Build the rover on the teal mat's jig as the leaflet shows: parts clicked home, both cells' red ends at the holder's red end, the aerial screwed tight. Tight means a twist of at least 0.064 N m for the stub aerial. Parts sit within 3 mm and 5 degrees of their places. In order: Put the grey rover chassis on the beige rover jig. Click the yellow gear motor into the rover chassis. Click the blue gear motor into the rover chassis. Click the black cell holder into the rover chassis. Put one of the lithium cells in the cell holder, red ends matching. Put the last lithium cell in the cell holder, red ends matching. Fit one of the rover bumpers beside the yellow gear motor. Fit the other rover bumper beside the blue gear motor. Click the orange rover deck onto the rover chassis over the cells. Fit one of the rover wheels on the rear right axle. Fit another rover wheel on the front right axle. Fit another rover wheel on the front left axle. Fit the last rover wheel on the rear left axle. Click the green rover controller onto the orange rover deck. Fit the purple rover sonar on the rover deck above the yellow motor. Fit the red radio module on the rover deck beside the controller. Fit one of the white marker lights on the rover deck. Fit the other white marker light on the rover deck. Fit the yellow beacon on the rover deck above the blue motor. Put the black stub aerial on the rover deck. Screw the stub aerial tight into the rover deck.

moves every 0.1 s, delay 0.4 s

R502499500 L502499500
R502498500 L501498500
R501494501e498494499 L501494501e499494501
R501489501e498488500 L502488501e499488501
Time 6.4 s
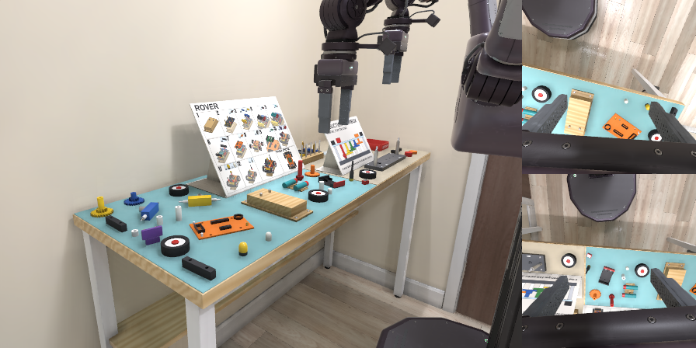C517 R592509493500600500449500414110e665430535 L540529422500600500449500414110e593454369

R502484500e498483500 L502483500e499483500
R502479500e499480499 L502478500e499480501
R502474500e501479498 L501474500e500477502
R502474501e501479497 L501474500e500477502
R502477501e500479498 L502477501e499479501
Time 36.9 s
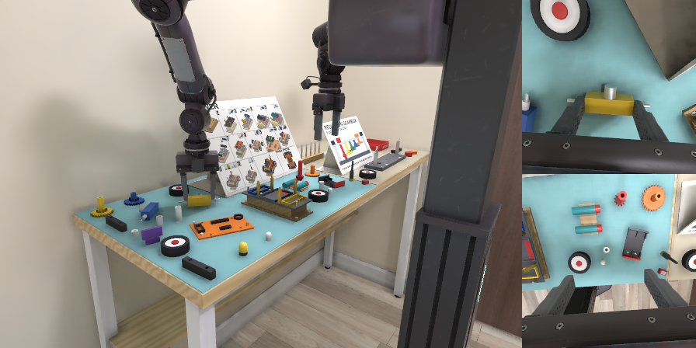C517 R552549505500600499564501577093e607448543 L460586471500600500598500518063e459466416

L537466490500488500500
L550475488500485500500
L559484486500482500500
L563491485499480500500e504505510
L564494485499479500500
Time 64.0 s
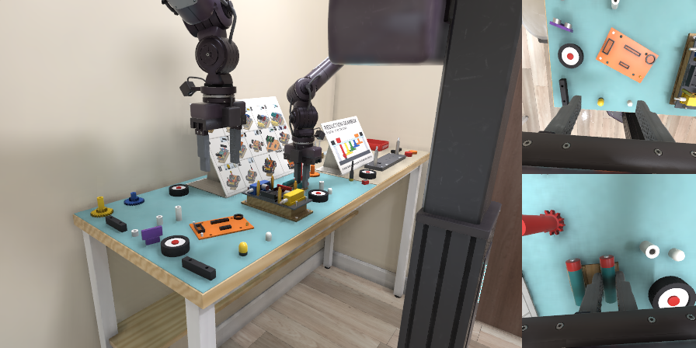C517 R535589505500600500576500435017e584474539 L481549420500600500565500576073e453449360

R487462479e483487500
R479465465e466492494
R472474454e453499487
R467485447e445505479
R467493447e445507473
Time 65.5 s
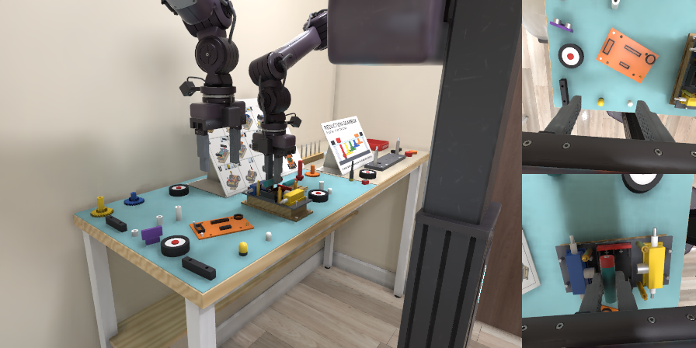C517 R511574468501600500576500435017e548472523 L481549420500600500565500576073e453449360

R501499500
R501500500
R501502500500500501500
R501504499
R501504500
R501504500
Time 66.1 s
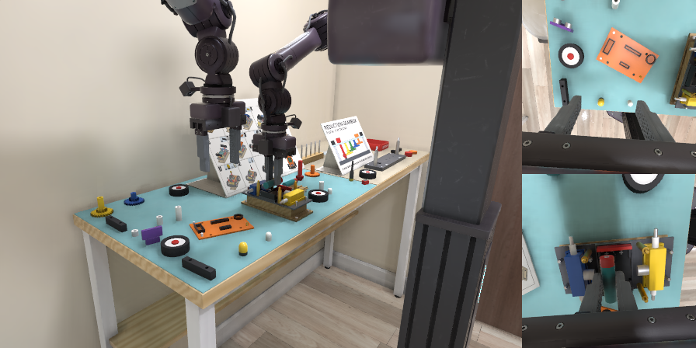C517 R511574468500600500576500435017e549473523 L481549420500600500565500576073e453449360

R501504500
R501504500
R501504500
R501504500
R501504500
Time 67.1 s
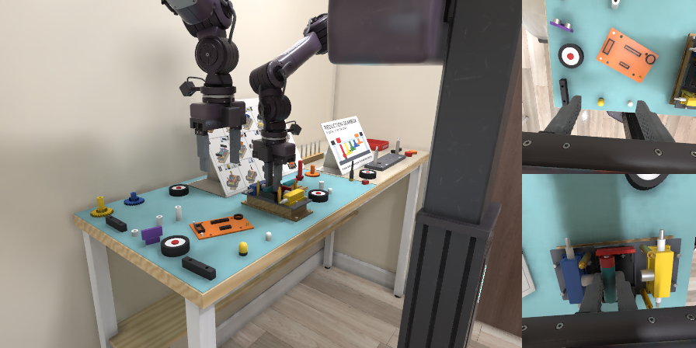C517 R511578468500600500576500435017e549475522 L481549420500600500565500576073e453449360

hold
R501499500
hold
hold
hold
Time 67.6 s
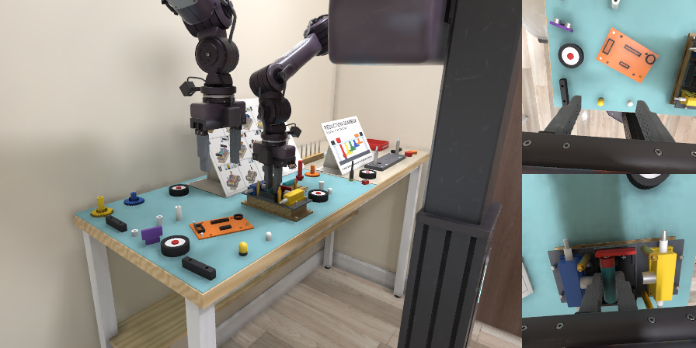C517 R511580468500600500576500435017e549476521 L481549420500600500565500576073e453449360

hold
hold
R501500500500500500514
R501500499499500500505
hold
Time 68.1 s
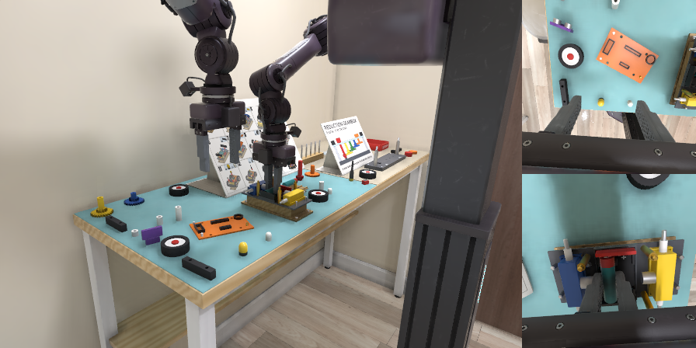C517 R511580468500600500576500435017e549476521 L481549420500600500565500576073e453449360

hold
hold
hold
R501499501
R501493501
R501485501
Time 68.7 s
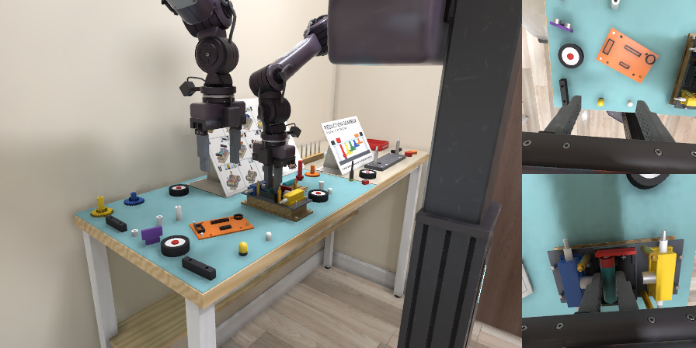C517 R511580468500600500576500435021e549476521 L481549420500600500565500576073e453449360

R501476502501499501500
R502470504501496501500
R507475516500486500500
R513485532500473499540
R516494541500463499540e524477523
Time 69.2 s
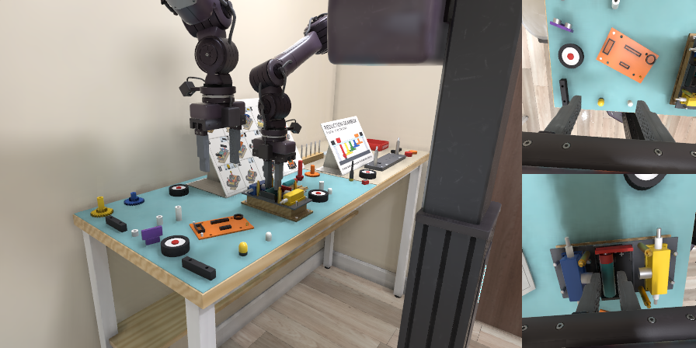C517 R511576468500600499576500435022e549475522 L481549420500600500565500576073e453449360

R517500543500458500540e525478520
R516503542500455500540e524480517
R516504540500454500540e523482514
R515505540500455500538e523485512
R515507541500456500500e529495513
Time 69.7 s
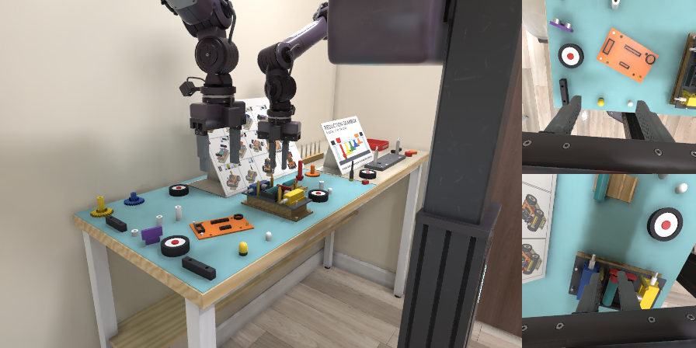C517 R517567485500600500599500483026e560462533 L481549421500600500565500576073e453449360

R514511537500462500500e528507510
R513514531500470500500e523510507
R509515521501480500500
R505515510501488500500e503510500
R502510502500494500500
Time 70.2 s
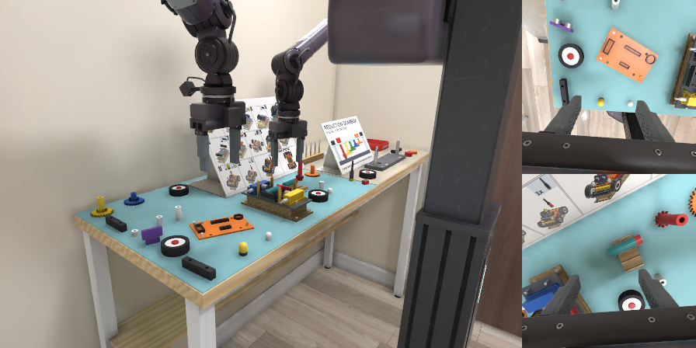C517 R524570505500600500583500555078e571456539 L481549420500600500565500576073e453449360

R500503500
hold
hold
hold
hold
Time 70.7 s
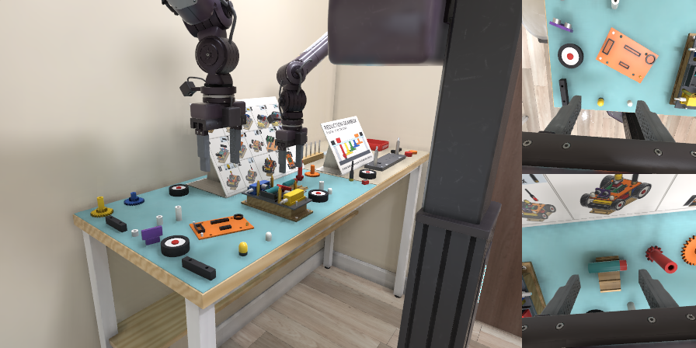C517 R527577513500600500565500576078e578461541 L481549420500600500565500576073e453449360

R501506499500499500495
R501513498
R501515498
R501513499500500501505
R501512500
R501511500
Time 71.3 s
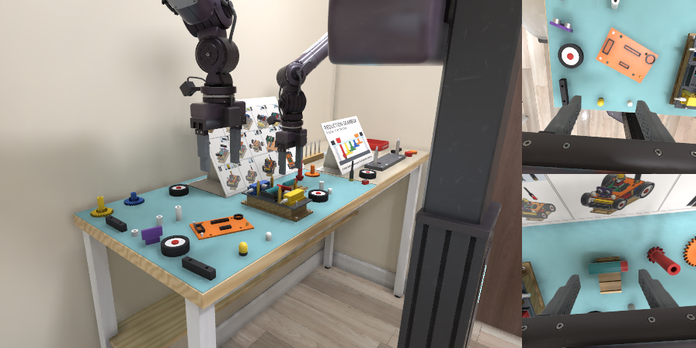C517 R527579512500600500564500577078e577462541 L481549420500600500565500576073e453449360

R501509500
R501505500500500500479
R501502499
hold
hold
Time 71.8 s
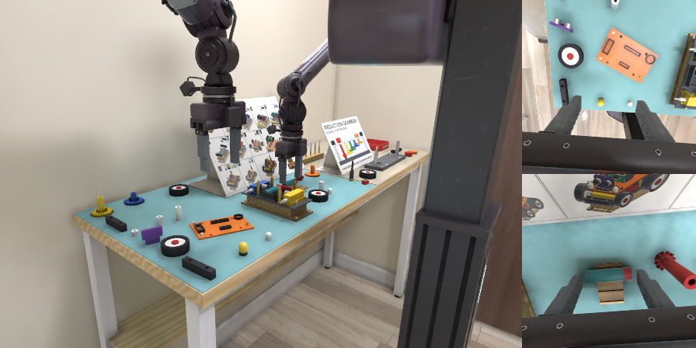C517 R527586512500600500564500577073e575466539 L481549420500600500565500576073e453449360

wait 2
R501498500
R501492500
R500484500
R500475498
R499468494
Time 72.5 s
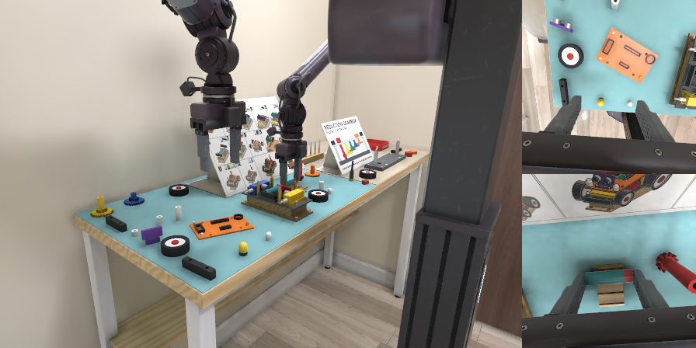C517 R527587512500600500564500577064e575467539 L481549420500600500565500576073e453449360

R497465482
R494465468
R491472455e474493492
R488481447e462499485
R487489443e457505480
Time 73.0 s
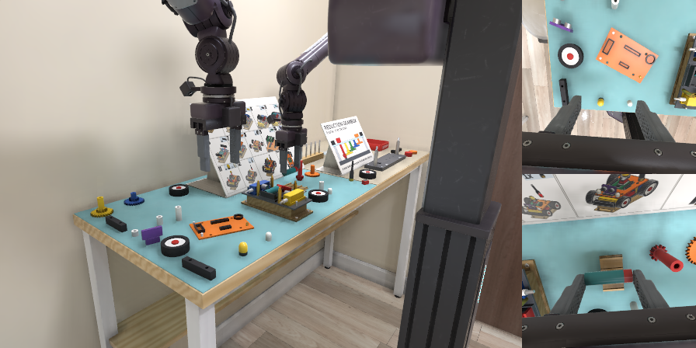C517 R526575510500600500564500577064e578462541 L481549421500600500565500576073e453449360

R487494443500501500500e457507477
R489497447
R490501453
R494510466
R497518480
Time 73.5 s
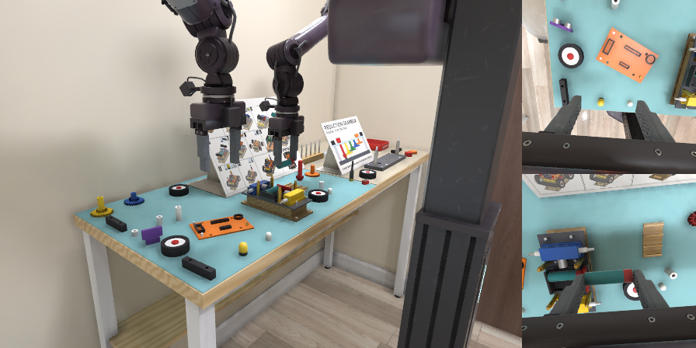C517 R520564484500600500564500576064e563459535 L481549420500600500565500576073e453449360

R499519491
R500516498
R502509501
hold
R501499500
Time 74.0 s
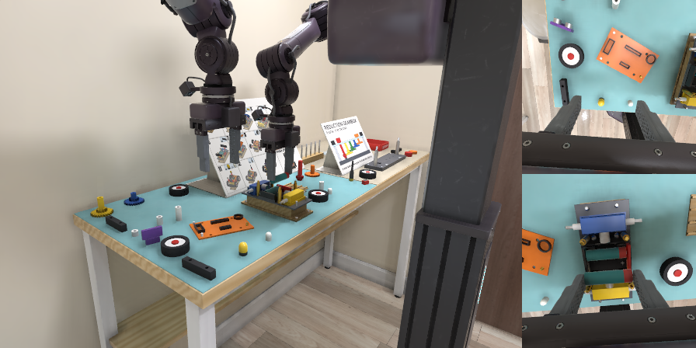C517 R515569464500600500565500576064e547466523 L481549420500600500565500576073e453449360

hold
hold
R501502500
R501505500500499500500
R502505500
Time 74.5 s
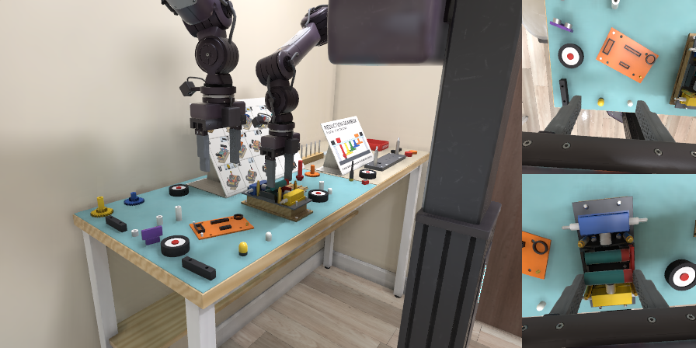C517 R515573464500600500565500576064e547469522 L481549420500600500565500576073e453449360

R502503500
R502503500
R501504500
R501504500
R501503500
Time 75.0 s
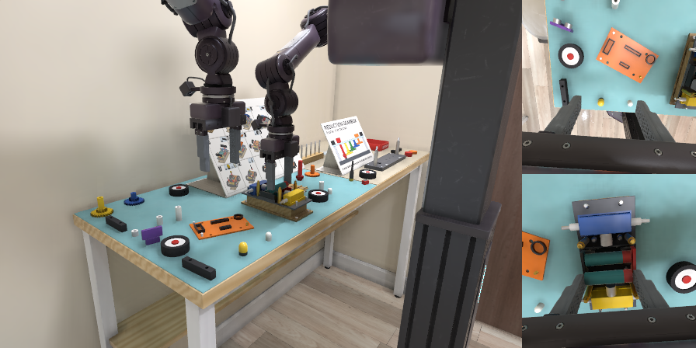C517 R515575464500600500564500577064e546470521 L481549420500600500565500576073e453449360

hold
hold
R501500500500500501514
R501500500500500501507
hold
